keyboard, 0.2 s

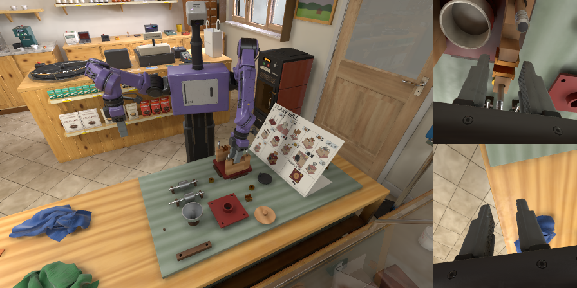R -384 492 763, 0 100 0, 41 0 -91, 30. L 84 689 825, -18 98 -8, 40 0 -92, 37. Base. Camera 816, 0 59 81, 100 1 0

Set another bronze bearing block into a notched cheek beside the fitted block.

L> d4 r23 s13 k1 e10 l2
